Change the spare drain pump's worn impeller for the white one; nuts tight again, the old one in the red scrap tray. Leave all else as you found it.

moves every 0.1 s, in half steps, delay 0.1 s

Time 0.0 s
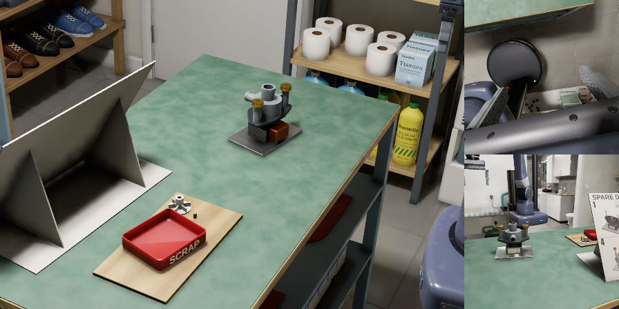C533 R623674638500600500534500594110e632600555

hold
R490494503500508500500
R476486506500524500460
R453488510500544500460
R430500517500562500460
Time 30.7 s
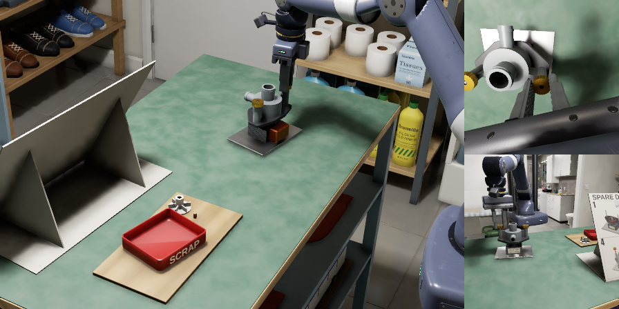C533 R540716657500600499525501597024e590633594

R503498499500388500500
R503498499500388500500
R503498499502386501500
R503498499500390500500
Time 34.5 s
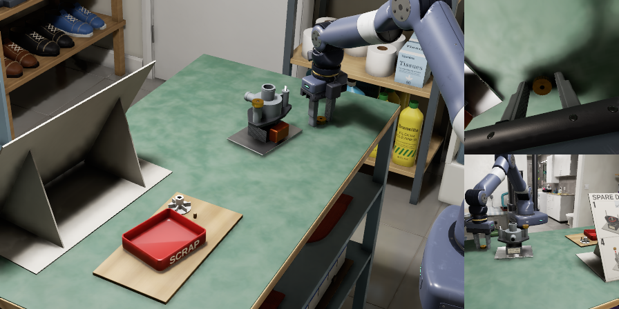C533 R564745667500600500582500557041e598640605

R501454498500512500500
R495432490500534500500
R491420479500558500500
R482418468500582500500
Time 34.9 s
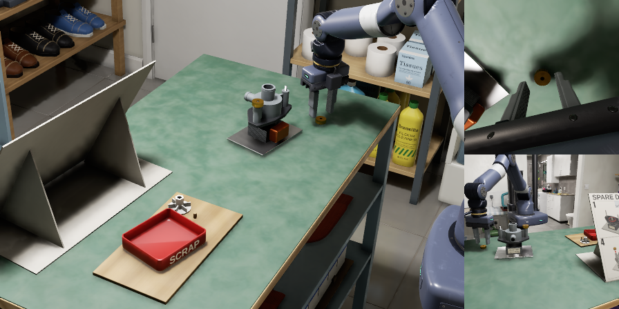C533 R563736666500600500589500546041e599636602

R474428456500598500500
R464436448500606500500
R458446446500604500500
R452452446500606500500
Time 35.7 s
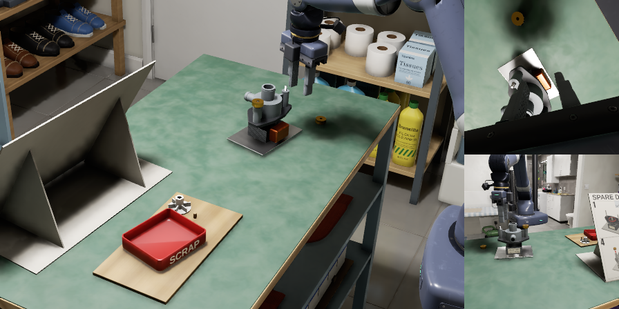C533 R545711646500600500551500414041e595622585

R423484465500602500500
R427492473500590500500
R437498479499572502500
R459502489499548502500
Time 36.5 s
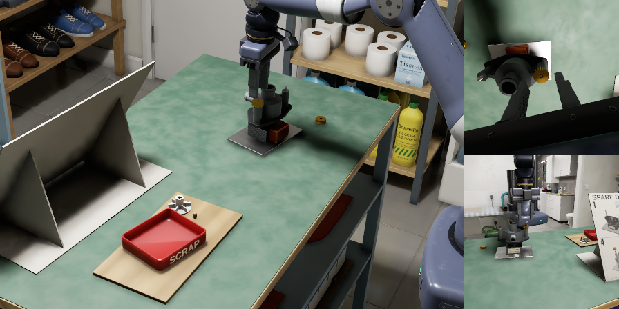C533 R522708636500600500455500411041e583628582

R503512499
R504528500
R502532501
R502528501
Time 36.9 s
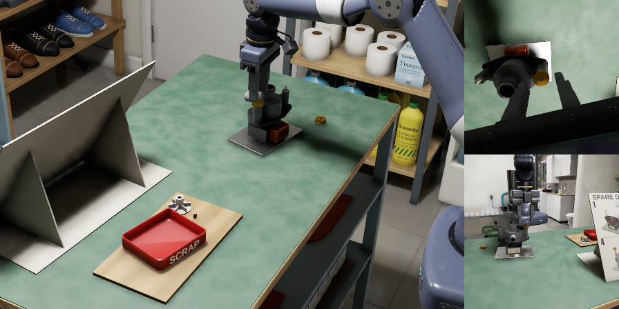C533 R523712636500600500455500411041e583629583

R503522499
R503512499502502501460
R503504499
R501500498500500500500
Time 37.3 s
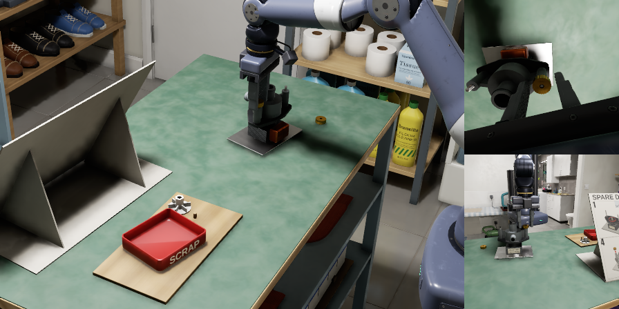C533 R523717636500600500454500411040e582630583

hold
hold
hold
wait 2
R503498499499452502500
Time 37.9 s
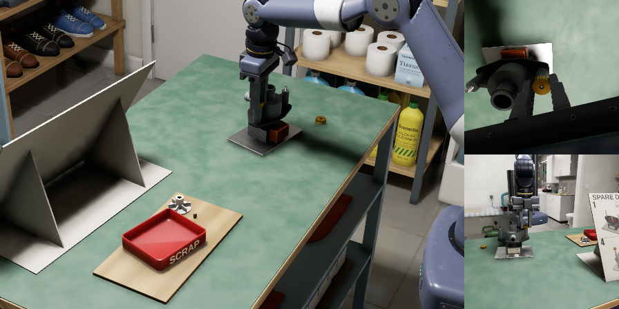C533 R523717636500600500454500411026e582630583

R502498501500404500500
R502498501500388500500
R502498501500384500500
R502498501500388500500
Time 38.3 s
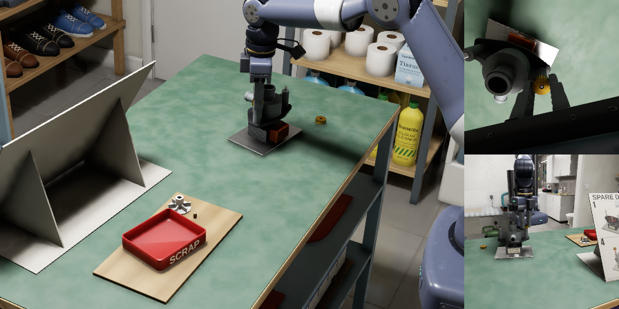C533 R523717636500600500510500401025e582630583

R500498500500388500500
R500498500500388500500
R500498500500386500500
R500498500500386500500
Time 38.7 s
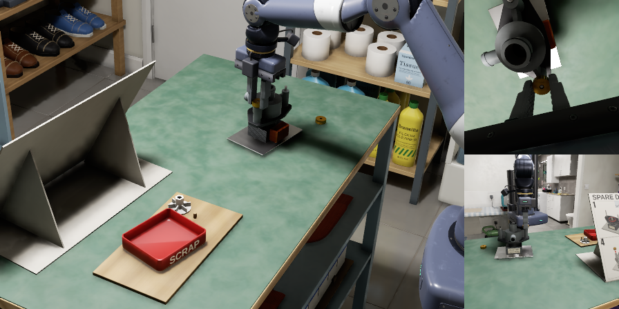C533 R523717636500600500582500442025e582630583

R500498500500386500500
R501498498500388500500
R501498498500386500500
R501498498500386500500
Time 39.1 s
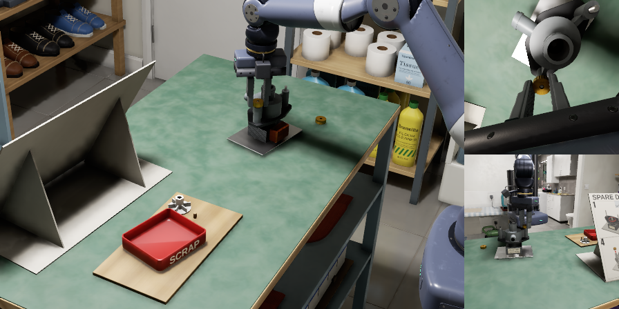C533 R522717636500600500597500525025e582630583

R501498498500386500500
R501498498500386500500
R501498498500386500500
R501498498500384500500
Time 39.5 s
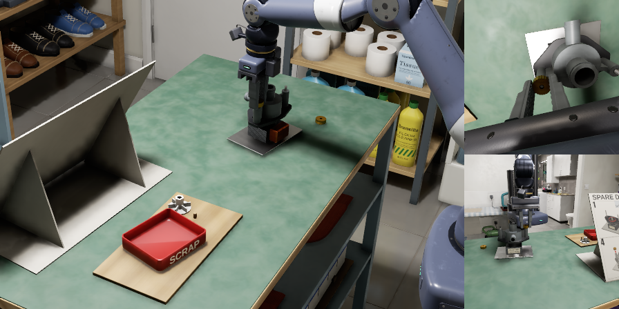C533 R522717636500600500545500590025e582630583

R501498498500384500500
R501498498500388500500
R501498498500386500500
R503498499500388500500
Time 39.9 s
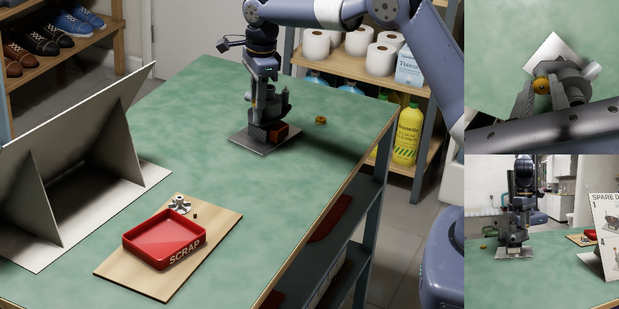C533 R522717636500600500459500591025e582630583

R503498499500388500500
R503498499500386500500
R503498499500386500500
R503498499500388500500
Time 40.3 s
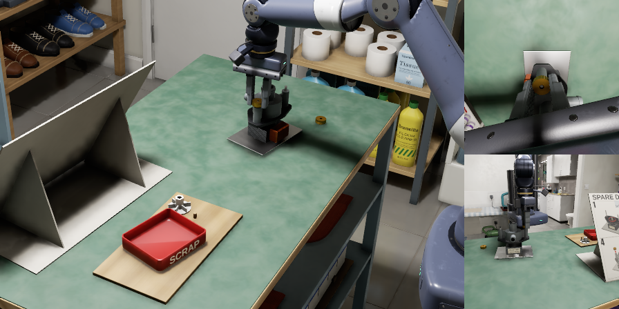C533 R522717636500600500404500529025e582630583

R503498499500392500500
R503498499500416500500
R503498499500450500511
R503498499500476500500
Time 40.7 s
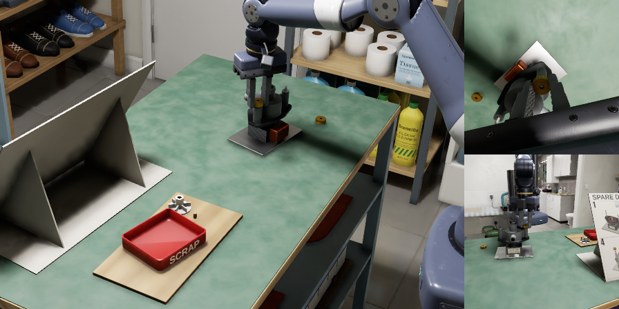C533 R523717636500600500411500455025e582630583

hold
hold
R501498498500510500500
R501498498500550500500
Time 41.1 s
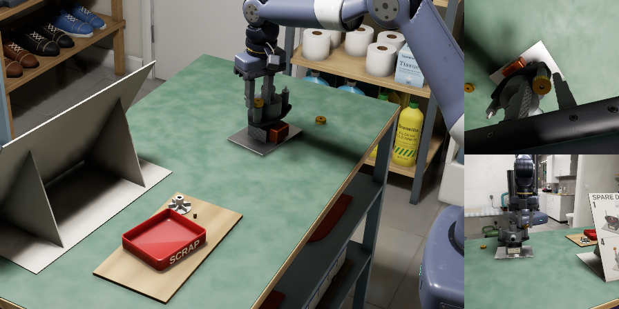C533 R523717636500600500416500446036e582630583

R502498501502594501500
R502498501502612501500
R503498499500616500500
R503500499499616502500
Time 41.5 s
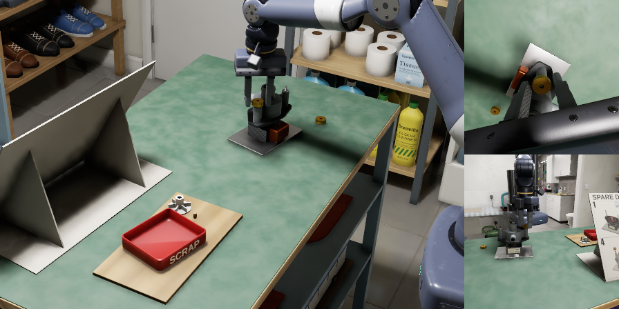C533 R523716636500600500400500502036e582630583

R501500498499616502500
R501498498500616500500
R503498499500616500500
R503498499500618500500
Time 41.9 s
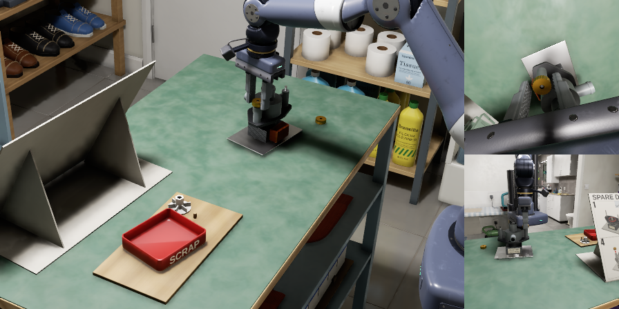C533 R522717636500600500439500579036e582630583

R503498499500620500500
R502498501500618500500
R502498501499616502500
R503498499499618502500
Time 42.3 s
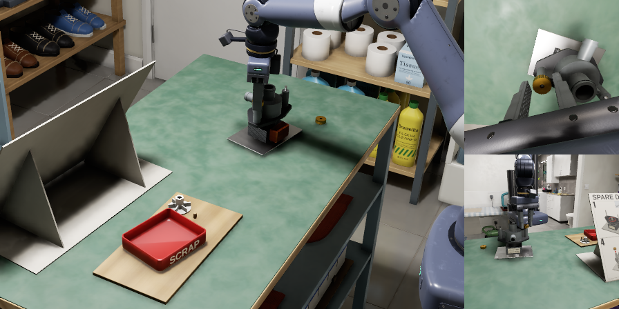C533 R523717636500600500523500597036e582630583

R501498498500618500500
R501498498500618500500
R503500499500618500500
R503498499499618502500
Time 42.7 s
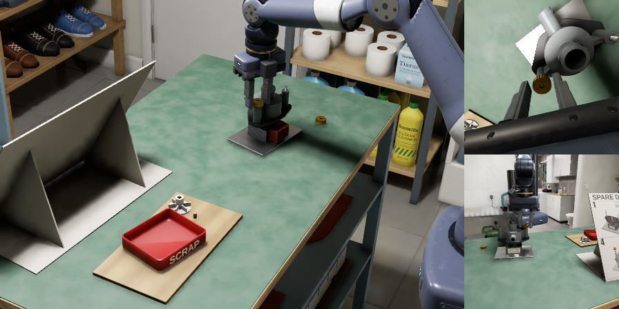C533 R522717636500600500590500543036e582630583

R502498501499616502500
R502498501500618500500
R501498498500616500500
R501498498500614500500
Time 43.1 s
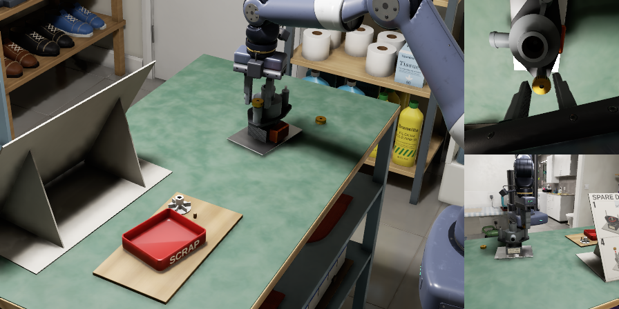C533 R523717636500600500590500456036e582630583

R503498499500616500500
R502498501500616500500
R502498501502612501500
R501498498502584501500
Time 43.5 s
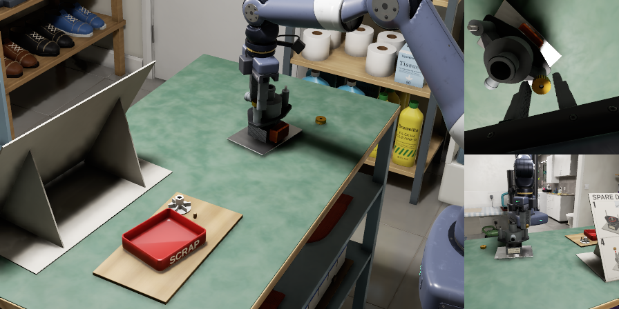C533 R522717636500600500523500403036e582630583

R501498498500550500465
R503498499500524500500
hold
hold
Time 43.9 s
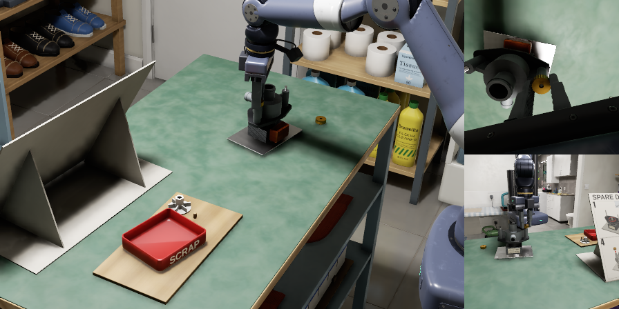C533 R522717636500600500479500402025e582630583

hold
hold
R503498499500450500500
R503498499500400500500
R503498499500384500500
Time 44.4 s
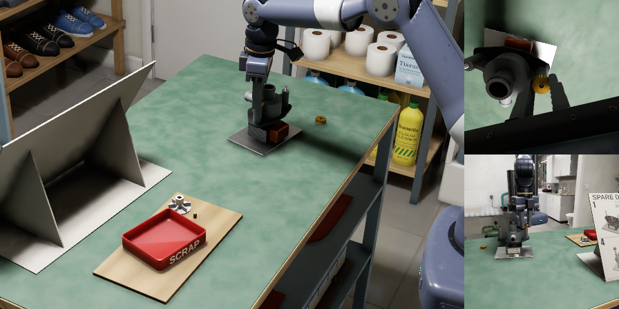C533 R522717636500600500494500400024e582630583

R503498499500382500500
R503498499500384500500
R503498499500386500500
R502498501500382500500
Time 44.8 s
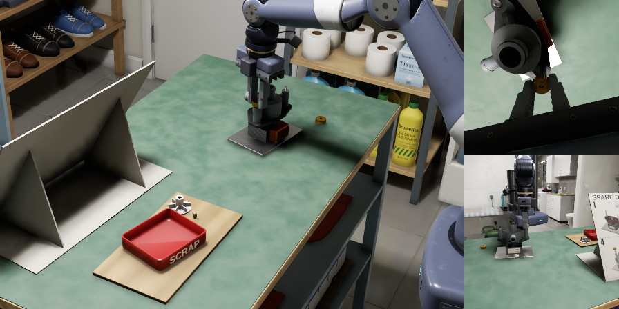C533 R522717636500600500573500432024e582630583

R502498501500384500500
R502498501500382500500
R502498501500382500500
R500498500500382500500
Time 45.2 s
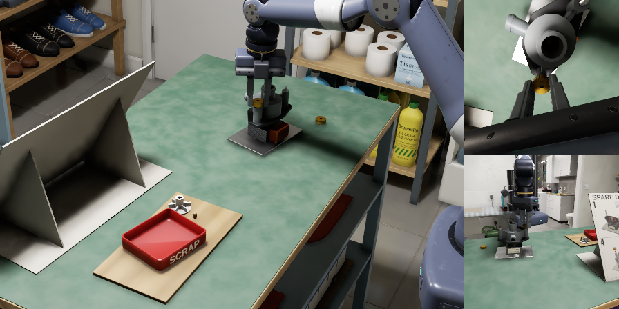C533 R523716636500600500599500514024e582630583

R500498500500384500500
R500500500500382500500
R500500500500382500500
R500500500500382500500
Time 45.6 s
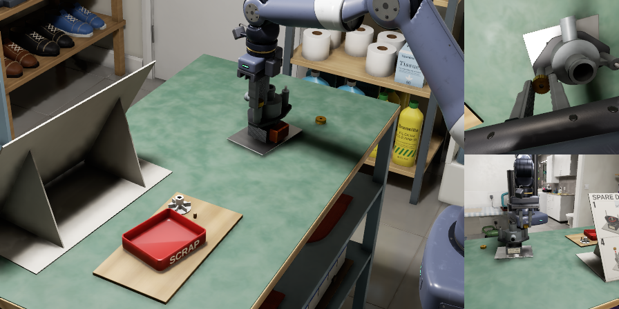C533 R523716636500600500551500586024e582630583

R500500500502384501500
R500500500502384501500
R500500500500382500500
R501500498500382500500
